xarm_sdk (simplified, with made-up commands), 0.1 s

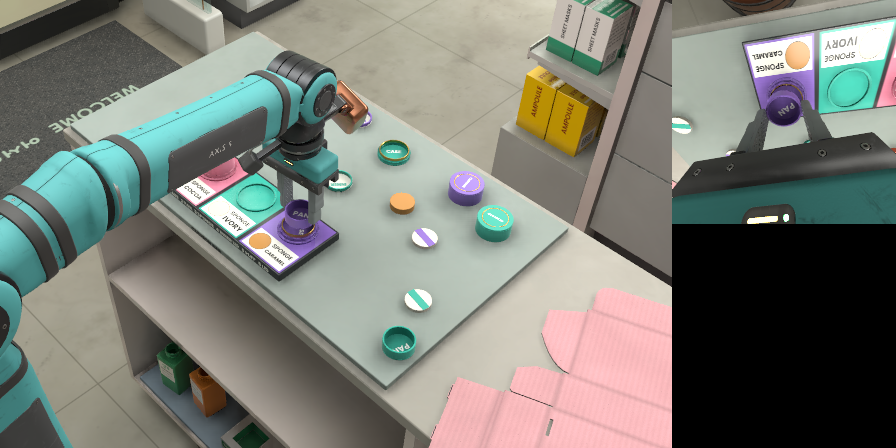R 559 29 82, 0 0 -100, 0 100 0, 47. Base. Camera -144 -603 1014, 55 44 -72, 64 -77 2
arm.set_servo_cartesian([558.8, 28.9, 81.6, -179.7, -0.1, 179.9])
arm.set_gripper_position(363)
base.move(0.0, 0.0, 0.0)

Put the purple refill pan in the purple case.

arm.set_servo_cartesian([557.4, 34.1, 73.0, -180.0, -0.1, 179.9])
arm.set_gripper_position(317)
base.move(-0.2, -0.1, 0.0)
